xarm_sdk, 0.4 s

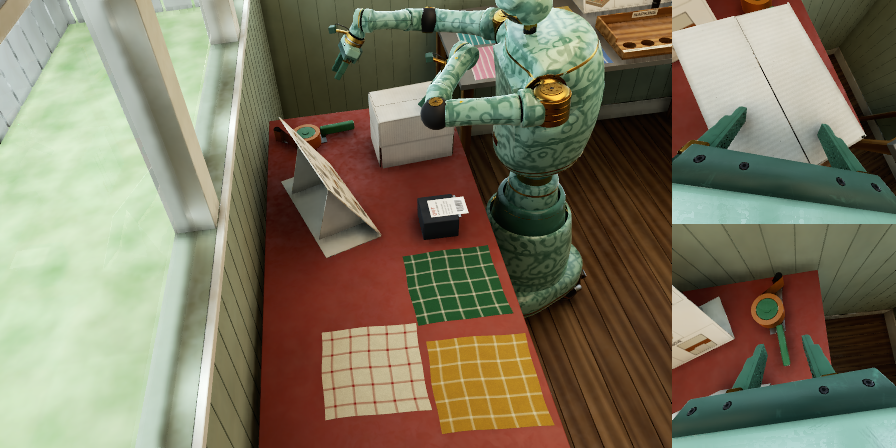R 673 -278 250, 54 8 -84, 15 -99 0, 50. L 364 -121 214, 50 -29 -82, -51 -86 0, 100. Base. Camera 607 1641 1353, 6 -72 -70, -99 3 -11
right.set_servo_cartesian([673.1, -277.6, 249.9, -179.9, -33.4, 8.4])
right.set_gripper_position(384)
left.set_servo_cartesian([364.2, -120.6, 213.7, -180.0, -35.4, -30.4])
left.set_gripper_position(772)
base.move(0.0, 0.0, 0.0)

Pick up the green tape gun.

right.set_servo_cartesian([674.0, -277.9, 249.4, -179.9, -33.3, 8.4])
left.set_servo_cartesian([353.7, -120.9, 206.4, -180.5, -34.6, -30.8])
base.move(10.9, 0.0, 0.0)
